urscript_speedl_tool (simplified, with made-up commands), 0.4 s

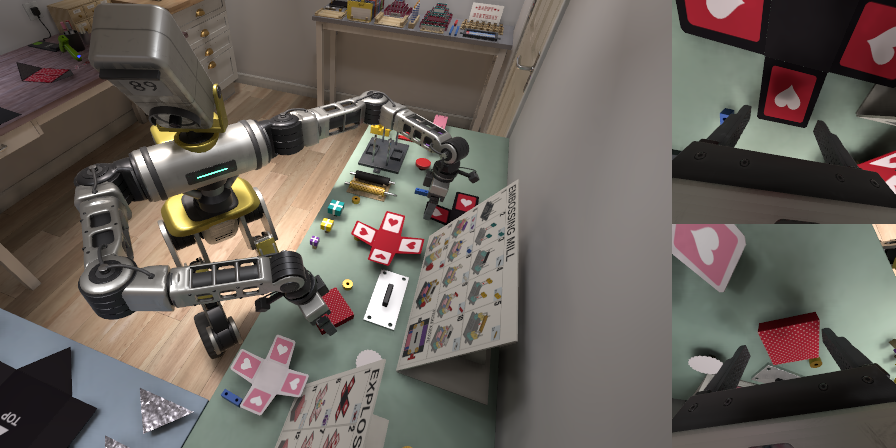R -21 724 412, 26 95 16, -52 0 85, 101. L 309 743 792, -8 100 3, -34 0 -94, 88. Base. Camera 774, 2 72 69, 100 -2 0

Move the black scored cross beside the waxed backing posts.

right: speedl(in_tool([-0.021, 0.019, 0.012, 0.02, -0.01, 0.04]), a=5)
right: rq_move(21)
left: speedl(in_tool([0.000, 0.000, 0.027, 0.00, 0.00, 0.00]), a=5)
left: rq_move(51)
set_base([0.000, 0.000, 0.000])
